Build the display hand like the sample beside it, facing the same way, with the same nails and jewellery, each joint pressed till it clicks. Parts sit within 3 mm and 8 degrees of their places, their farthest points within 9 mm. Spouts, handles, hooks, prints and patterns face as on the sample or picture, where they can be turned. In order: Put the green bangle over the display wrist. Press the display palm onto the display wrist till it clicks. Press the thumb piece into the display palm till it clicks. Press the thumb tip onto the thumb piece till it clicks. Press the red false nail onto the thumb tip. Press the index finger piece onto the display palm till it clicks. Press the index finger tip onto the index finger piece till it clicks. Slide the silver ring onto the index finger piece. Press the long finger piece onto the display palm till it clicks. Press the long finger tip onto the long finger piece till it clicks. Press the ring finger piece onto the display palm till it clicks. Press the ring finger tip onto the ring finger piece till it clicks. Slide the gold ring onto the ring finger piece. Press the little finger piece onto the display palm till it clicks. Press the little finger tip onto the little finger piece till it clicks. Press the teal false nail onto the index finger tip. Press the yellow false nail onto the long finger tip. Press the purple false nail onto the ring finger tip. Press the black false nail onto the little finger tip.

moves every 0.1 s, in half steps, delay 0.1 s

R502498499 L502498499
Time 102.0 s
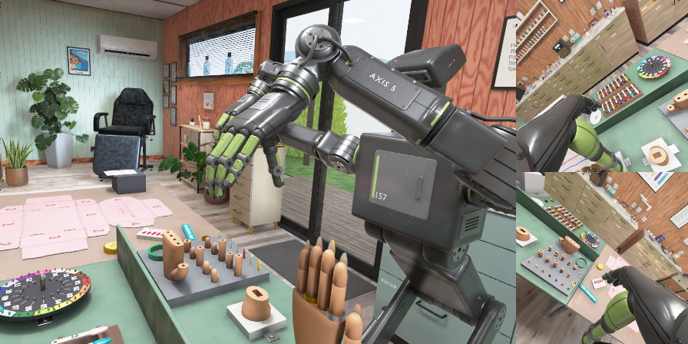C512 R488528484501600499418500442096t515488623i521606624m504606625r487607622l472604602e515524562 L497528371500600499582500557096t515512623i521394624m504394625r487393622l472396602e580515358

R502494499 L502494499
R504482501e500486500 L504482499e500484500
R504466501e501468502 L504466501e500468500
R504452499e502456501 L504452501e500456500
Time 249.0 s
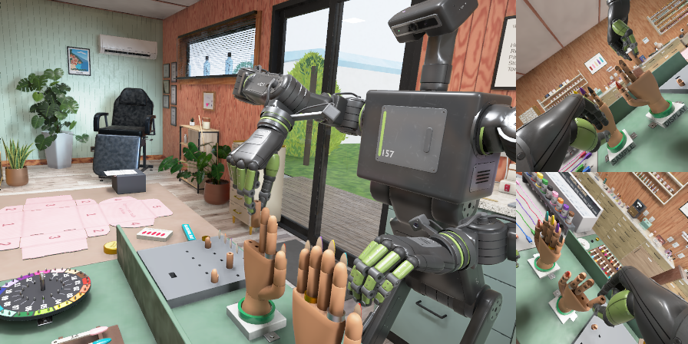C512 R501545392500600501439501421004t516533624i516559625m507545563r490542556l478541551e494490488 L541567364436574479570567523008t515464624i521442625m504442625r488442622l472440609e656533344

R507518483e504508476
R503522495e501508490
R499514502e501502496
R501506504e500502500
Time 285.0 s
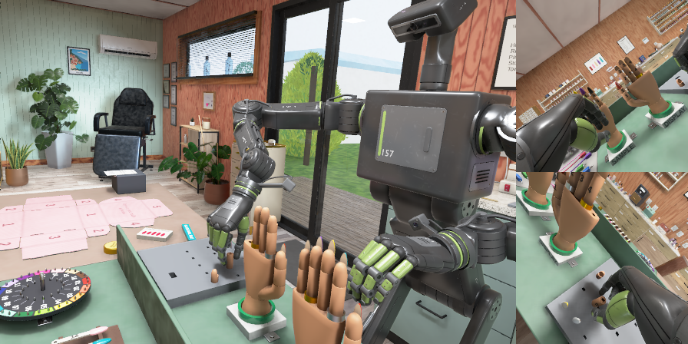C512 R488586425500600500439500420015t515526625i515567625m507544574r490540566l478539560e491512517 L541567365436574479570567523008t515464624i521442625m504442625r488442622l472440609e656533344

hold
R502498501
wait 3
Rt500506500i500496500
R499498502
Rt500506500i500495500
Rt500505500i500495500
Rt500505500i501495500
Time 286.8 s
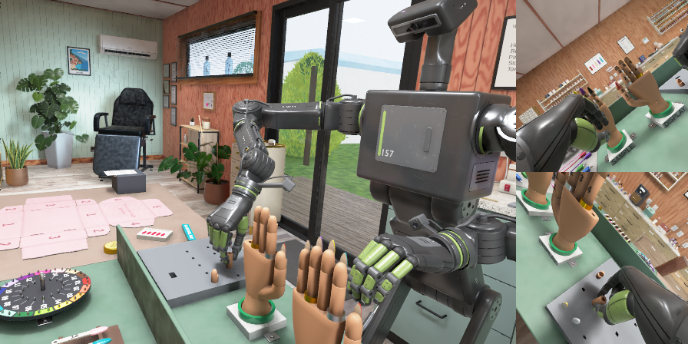C512 R488586425500600500439500420002t515535624i516560625m507544570r490540563l479539556e491512517 L541567365436574479570567523008t515464624i521442625m504442625r488442622l472440609e656533344

R504448491m500500497r500500497l500500498e498470493
R511440476e497464481
R517438459t501511497m500500497r500501497l500501498
R521436444
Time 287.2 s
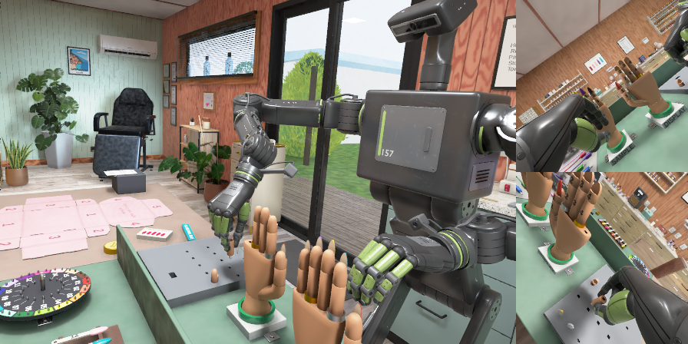C512 R489576422500600500439500421002t515535624i516560625m507544567r490540559l479540554e491506516 L541566365436574479570567523008t515464624i521442625m504442625r488442622l472440609e656533344

R524428432m500500497l500501498
R527426429m500501498r499501499
R528424427e506456429
R526430432
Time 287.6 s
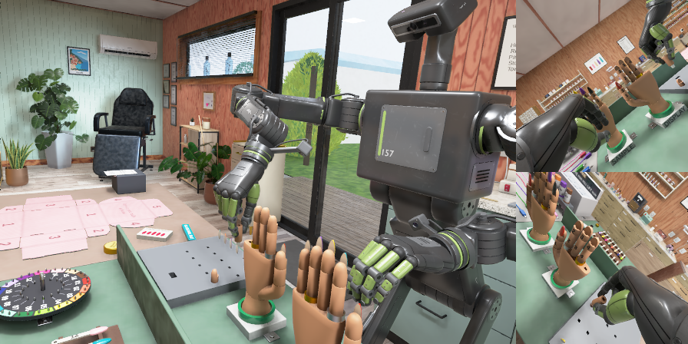C512 R494562408500600500439500420002t515535624i516560625m507544564r490541557l478541552e491500503 L541567365436574479570567523008t515464624i521442625m504442625r488442622l472440609e656533344

R521438444r500501499l500501499
R518458457
R512484470
R506506485
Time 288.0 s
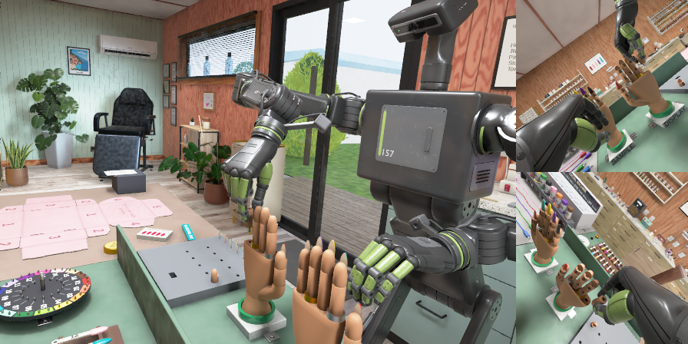C512 R499549395500600500439500420003t515535624i516560625m507545563r490542556l478542551e493493490 L541567365436574479570567523008t515464624i521442625m504442625r488442622l472440609e656533344

R501516496
R501514502
hold
R501500502
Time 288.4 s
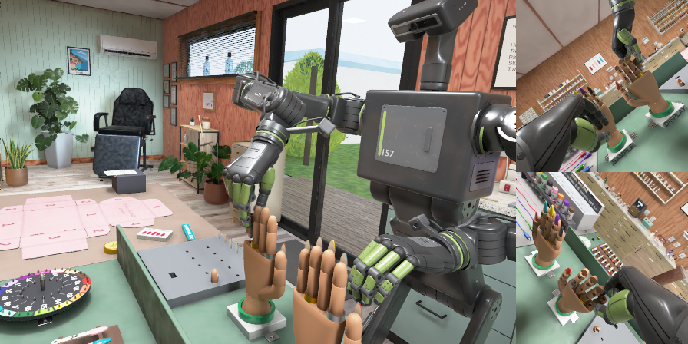C512 R499552393500600500439500420003t515535624i516560625m507545563r490542556l478542551e493494487 L541567365436574479570567523008t515464624i521442625m504442625r488442622l472440609e656533344

hold
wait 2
R501500504
R501502504
R501502504499498502500
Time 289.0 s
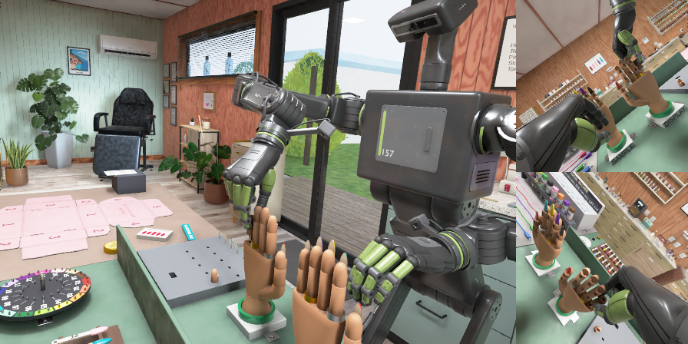C512 R500552393500600500439500420003t515535624i516560625m507545563r490542556l478542551e493494487 L541567365436574479570567523008t515464624i521442625m504442625r488442622l472440609e656533344

R501502504
R501500502500498500500
R501500502
R501498502
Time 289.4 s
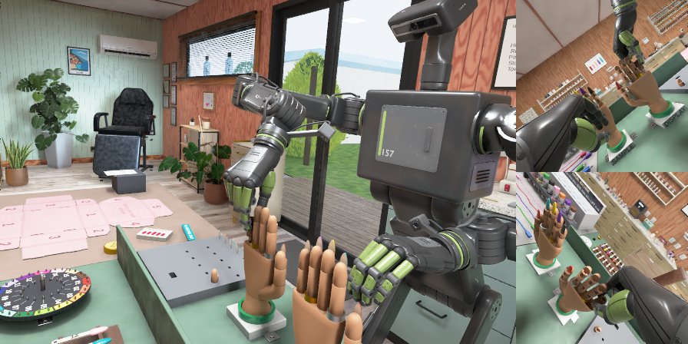C512 R500553393500600500441500420003t515535624i516560625m507545563r490542556l478542551e493495488 L541567365436574479570567523008t515464624i521442625m504442625r488442622l472440609e656533344

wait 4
R499498504
hold
R501498504
hold
Rt502511496r500501500
hold
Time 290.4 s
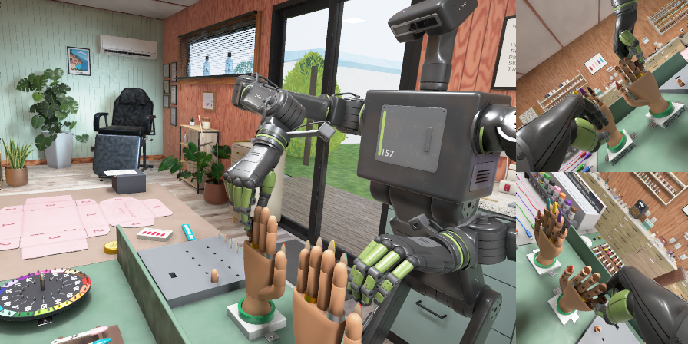C512 R500553393500600500441500420003t515535624i516560625m507545563r490542556l478542551e493495488 L541567365436574479570567523008t515464624i521442625m504442625r488442622l472440609e656533344

R501500502
R501502502499500502500
R501506502
R501508502
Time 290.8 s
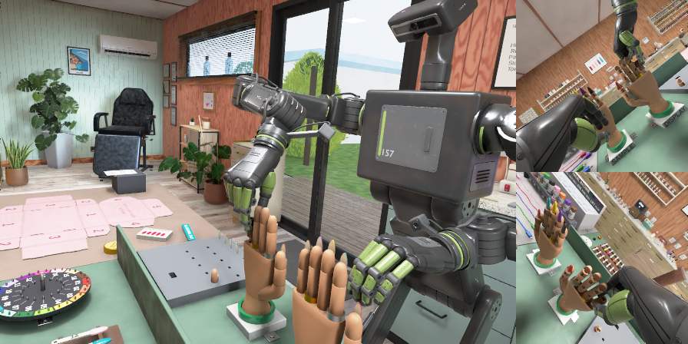C512 R500553393499600500441500420003t516535624i516560625m507545563r490543556l478542551e493495488 L541567365436574479570567523008t515464624i521442625m504442625r488442622l472440609e656533344

hold
hold
hold
R501504504500502500500t502515495i502486495l500500501
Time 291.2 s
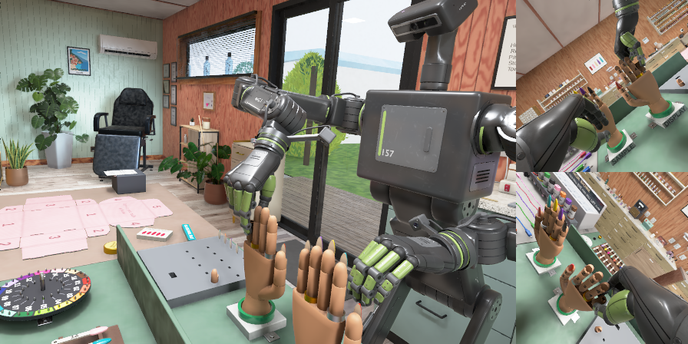C512 R500555393499600500440499420003t516535624i516560625m507545563r490543556l478542551e493496488 L541567365436574479570567523008t515464624i521442625m504442625r488442622l472440609e656533344

R501512504t503524490i504477490m500500501r500500501
R501520504t504532485i506470485e501504498
R502524507i506469485m499500500
R502530509i506470485r500500499
